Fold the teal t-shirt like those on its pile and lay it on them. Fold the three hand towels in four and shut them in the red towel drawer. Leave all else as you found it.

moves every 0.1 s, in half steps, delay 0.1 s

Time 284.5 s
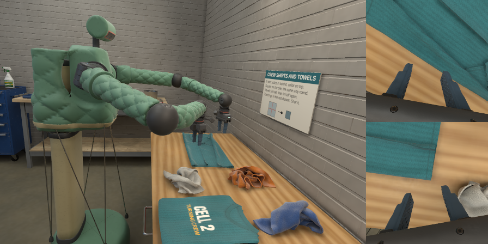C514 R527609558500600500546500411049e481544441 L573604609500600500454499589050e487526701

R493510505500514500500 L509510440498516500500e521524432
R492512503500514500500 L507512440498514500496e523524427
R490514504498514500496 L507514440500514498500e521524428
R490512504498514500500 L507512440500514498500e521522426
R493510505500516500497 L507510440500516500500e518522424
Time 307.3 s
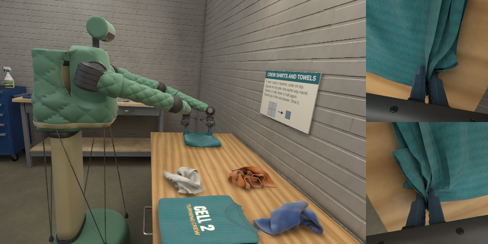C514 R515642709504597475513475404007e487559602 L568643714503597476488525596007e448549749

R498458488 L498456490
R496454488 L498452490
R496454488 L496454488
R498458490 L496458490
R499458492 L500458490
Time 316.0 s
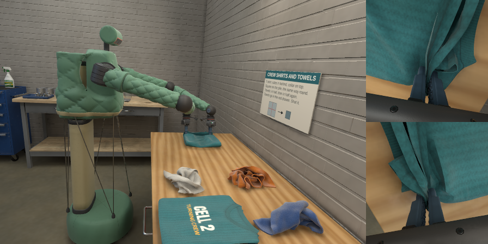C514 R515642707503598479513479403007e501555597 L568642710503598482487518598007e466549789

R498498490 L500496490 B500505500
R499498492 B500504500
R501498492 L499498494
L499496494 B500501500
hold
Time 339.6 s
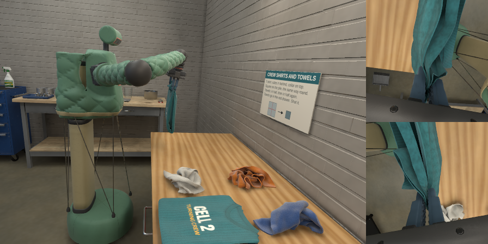C514 R487538608486599498598514515007e448507494 L479538660486599498402486485007e466480785

B499490500
B499487500
B499485500
B498481500
B498478501
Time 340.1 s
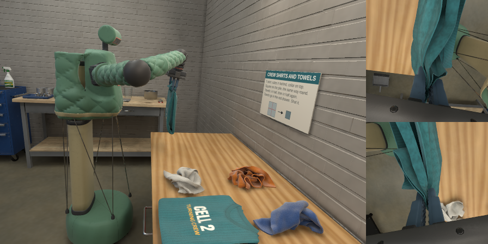C514 R487538601486599498598514515007e448507489 L479538653486599498402486485007e467479780

B498475501
B498471500
B498469500
B497466500
B497462500
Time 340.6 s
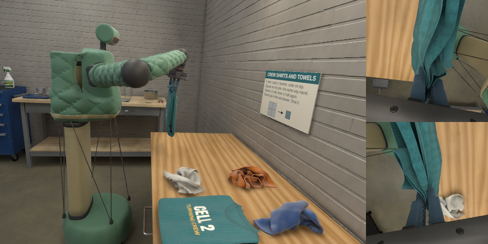C514 R488538587486599498598514515007e450507475 L480538640486599498402486485007e468479767

R496496501 B497460501
B497459501
B496456500
B496454500
B496451501
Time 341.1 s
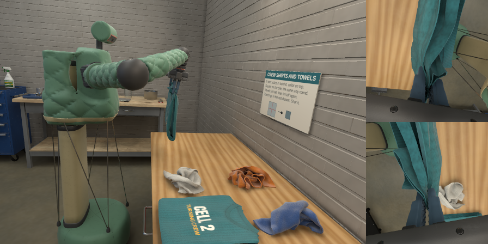C514 R490538566486599498598514515007e452507455 L482538618486599498402486485007e469480746

B497450501
B496448500
B496447500
B496445501
B496445501
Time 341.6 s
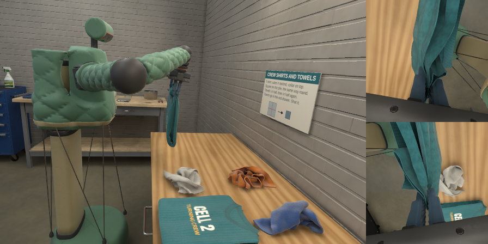C514 R492538539486599498598514516007e454507429 L484538592486599498402486484007e471480720

B495445500
B495442500
B496442501
B496442501
B495443500
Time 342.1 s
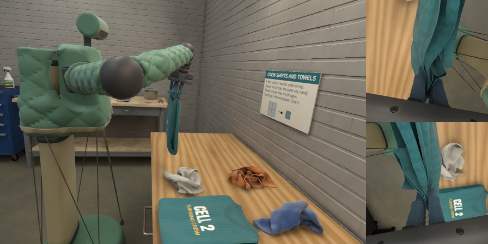C514 R494538510486599498598514516007e457507399 L486538562486599498402486484007e472480691

B495442500
B496443501
B496443501
B496444501
B496445500
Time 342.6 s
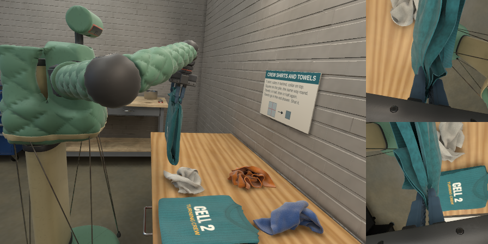C514 R497538480486599498598514516007e460507370 L489538533486599498402486484007e474480661

B495446500
B495446501
B496449501
B496449500
B496452500
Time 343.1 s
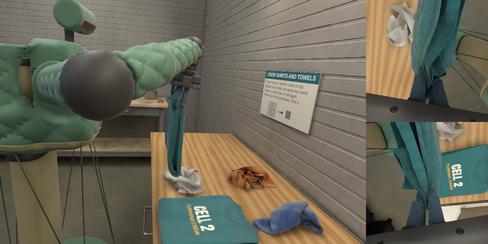C514 R499538453486599498598514516007e462507342 L491538505486599498402486484007e476480633

B497454501
B497456501
B497457500
B497459500
B497463501
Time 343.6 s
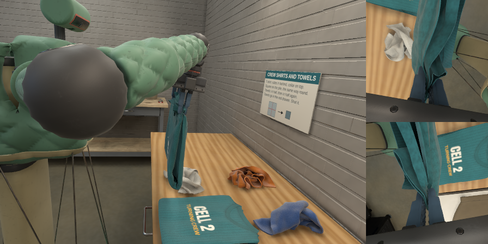C514 R502538430486599498598514517007e465507318 L493538482486599498402486484007e478480610

B497466501
B498469500
B498472500
B498474500
B498477500
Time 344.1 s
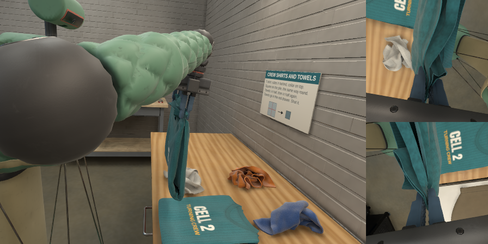C514 R503538413486599498598514517007e467507301 L494538466486599498402486483007e479480593

B498480500
B499484501
B499487500
B499490500
B499494500
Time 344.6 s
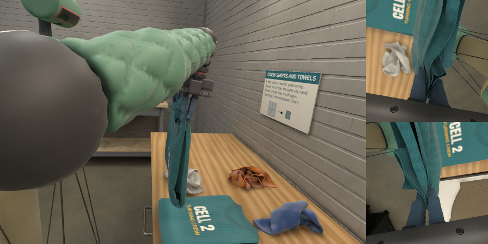C514 R504538404486599498598514517007e468507291 L495538456486599498402486483007e480480583

hold
hold
hold
hold
hold
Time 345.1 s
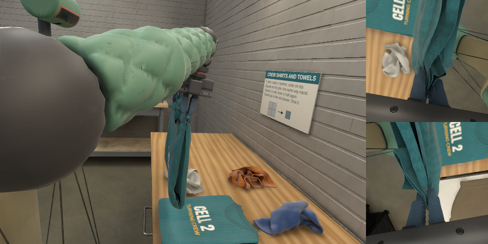C514 R504538403486599498598514517007e467507289 L495538456486599498402486483007e480480581

hold
hold
hold
hold
R485512494 L485512496
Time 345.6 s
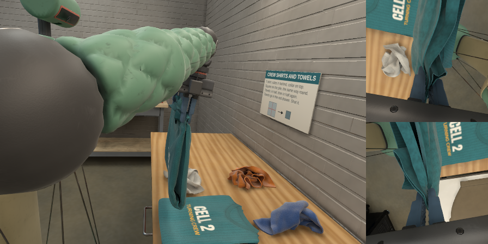C514 R504538403486599498598514517007e467507289 L495538455486599498402486483007e480480581

R473526486500500498500 L473526486500500498500
R468534479 L469534481
R471532480500502498500 L473530482500500498500
R473530484500502498500 L475532486500500498500
R476530488 L478532489
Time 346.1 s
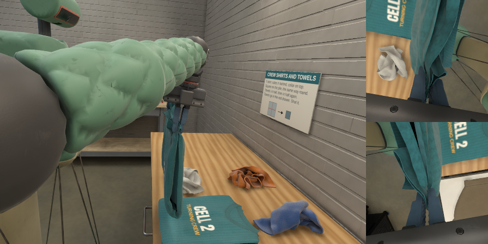C514 R498545399487599498598513516007e461511285 L490545452487599498402487484007e483482578

R480530491500500498500 L481530493500500498500e512514484
R483530493502500498500 L485530494
R489526496 L489526496499500496500
R491526497500502498500 L491528497
R494526501 L494528499
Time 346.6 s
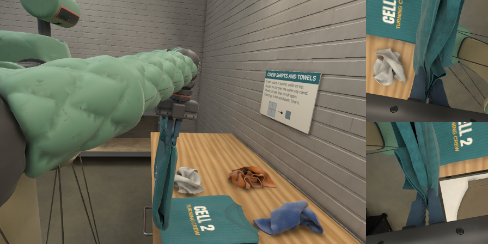C514 R494554396489599499598511516007e455514281 L486554449489599498402489485007e485485576

R496526501 L496526501500500500500
R498526502 L498524502
R498524502 L498524502
R498522502 L498524502
R500524502e502504502 L500524502e507516493
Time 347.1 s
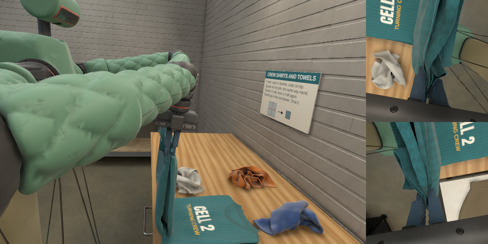C514 R494561396489599498598511515007e455516281 L486561449489599498402489485007e486489575

R505524503500498502500 L505524503500500502500
R511522504499500504500 L511522504499500504500
R519522505499500504500 L519524505499498506500
R528522508499500504500 L528522508
R536522508499500504500 L536522508499500504500
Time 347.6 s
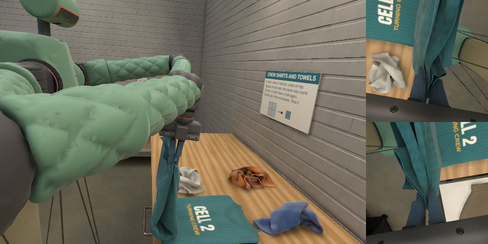C514 R498568397487599498598514515007e457518282 L490568450486599498402486485007e487494575

R540522508499500506500 L540522508499500506500
R544522507499500506500 L544522509499500506500e507526493
R546522509 L544522507499500504500
R544522509499500504500 L544522507499498504500
R542524509499500506500e536506525 L542526509499498504500
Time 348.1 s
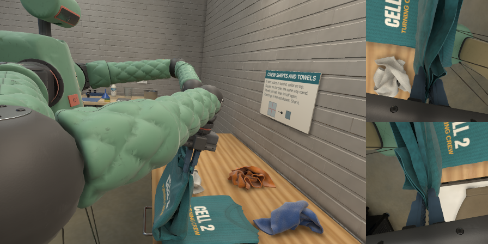C514 R510575398482598497597519515007e464521286 L501575451481598497403481486007e488500576

R542524509499498506500 L542526509499500506500
R542526507499500506500 L542528509499500506500
R542528507499500506500 L542528507499498506500
R542530507499500506500 L542528507499498506500e511532482
R544528509499500506500 L544530509499500508500e511534482
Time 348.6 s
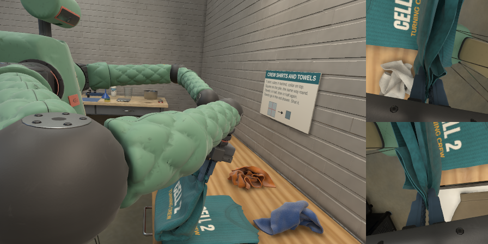C514 R521583400475597496596525514007e472523292 L513583453476597496404475485007e490508575

R544530509499500506500 L544530509499500508500e511532480
R544532509499500506500 L544532509499500506500
R544530509499500506500 L544532509499498506500
R542528509499500506500 L542532507497498507500
R540532508497498507500 L538532508497500509500
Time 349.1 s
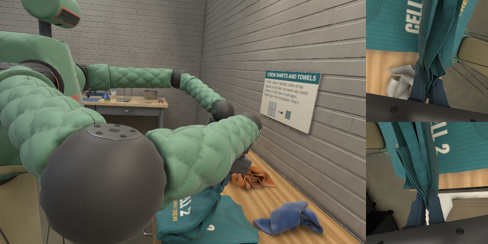C514 R534592402468595496594532514007e480526299 L526592455469595495406468485007e491515572

R538532508497498507500 L536530508499500508500
R535530506499500508500 L536530508499500508500e513532468
R533530507499500508500 L535532506499500508500
R531532505497500509500 L533532505499500508500
R532534507497500509500 L532534507497498509500
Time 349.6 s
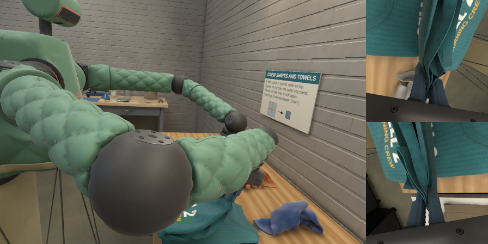C514 R544601404461592494591539514007e487530307 L536601457461592495409461486007e493522568

R533532507499500508500 L532532509497498509500
R532530509499500508500 L532532507500500510500
R530532507497500509500 L529532505500500510500
R529532505497500509500 L527534506497500509500e511532458
R525530504497500509500 L525530506497500509500e509534458
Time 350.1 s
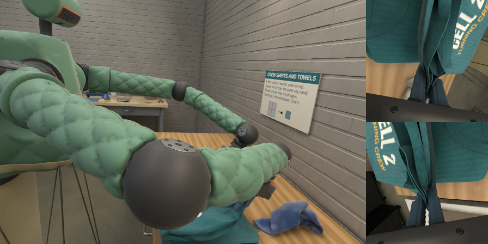C514 R553610405453588493587547513007e494535316 L544610458453588493413453487007e495531561

R515518504 L515516504e508526464
L502504502
hold
hold
R498496502
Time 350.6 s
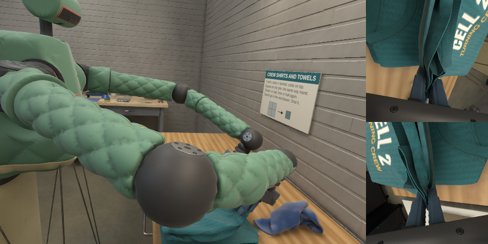C514 R556614405451587492586550513007e496537320 L547614458451587492414450487007e496534558

hold
R500498502 L499498504
R502498502 L499498504
L499498504
hold
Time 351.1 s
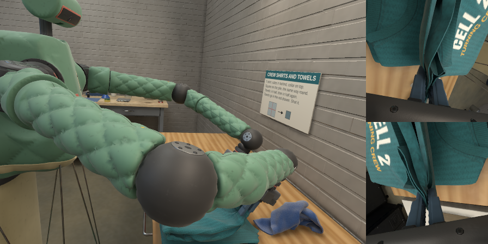C514 R556614406451587492586550513007e497537320 L548614459451587492414450487007e496534558

hold
hold
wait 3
R509510503499500506500 L509510503499500506500
R519524505500500510500 L519524505500500512500
R525532506498500512500 L525532506498500514500
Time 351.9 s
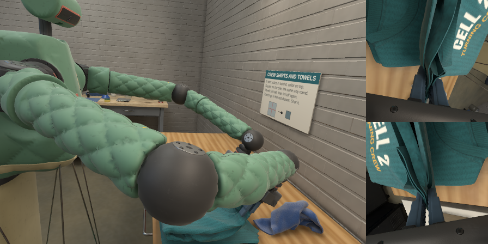C514 R558616406448585492584552513007e498538322 L549616459448585492416448487007e496535557

R525528506498500512500 L523528504498500512500
R519522505498500512500e532520558 L517524505498500512500
R515520504498500511500 L515520504498500512500
R512516502497498509500 L513520504500500510500
R511516504497498509500 L511516504499500508500
